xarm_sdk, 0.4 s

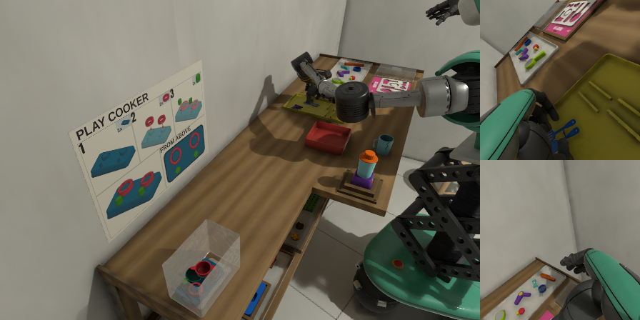R 430 -342 306, 60 48 -64, 69 -72 10, 96, tips 15 -12 123, 21 106 124, 4 106 125, -13 107 122, -28 104 102. L 611 148 19, 0 0 -100, -14 99 0, 17, tips 17 -25 106, 17 -69 108, 6 -44 74, -10 -40 66, -22 -39 59. Base. Camera -138 1204 650, 61 -52 -60, -66 -76 0
right.set_servo_cartesian([429.8, -342.4, 306.0, 171.5, -49.5, 50.2])
right.set_gripper_position(850)
right.move_thumb(15.0, -12.0, 123.1)
right.move_index(21.1, 105.7, 124.2)
right.move_middle(4.0, 106.3, 125.3)
right.move_ring(-12.5, 106.7, 121.6)
right.move_little(-28.1, 104.4, 102.2)
left.set_servo_cartesian([610.9, 148.0, 18.5, -179.9, -0.2, -172.2])
left.set_gripper_position(147)
left.move_thumb(17.4, -24.7, 106.2)
left.move_index(17.2, -68.9, 107.7)
left.move_middle(6.4, -43.8, 74.2)
left.move_ring(-9.6, -40.0, 65.7)
left.move_little(-21.7, -39.4, 59.3)
base.move(0.0, 0.0, 0.0)

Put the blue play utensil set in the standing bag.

right.set_servo_cartesian([429.7, -342.3, 306.0, 171.5, -49.5, 50.2])
left.set_servo_cartesian([612.0, 147.2, 12.1, -180.0, -1.0, -173.7])
left.set_gripper_position(146)
left.move_thumb(17.3, -24.7, 106.1)
left.move_index(17.1, -68.8, 107.7)
left.move_middle(6.4, -43.8, 74.3)
left.move_ring(-9.7, -40.0, 65.7)
left.move_little(-21.2, -39.0, 59.6)
